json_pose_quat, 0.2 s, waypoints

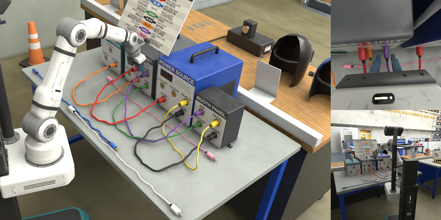R 601 327 168, 36 12 -92, 34 -94 1, 29. Base. Camera 36 -1289 1162, 33 74 -59, 93 -36 7
{"arm": {"position": [0.601, 0.327, 0.168], "rotation": [0.030, -0.966, -0.169, -0.194], "gripper": 0.029}, "base": [0.000, 0.000, 0.000]}

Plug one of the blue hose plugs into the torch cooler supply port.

{"arm": {"position": [0.574, 0.339, 0.193], "rotation": [0.035, -0.961, -0.196, -0.193]}}
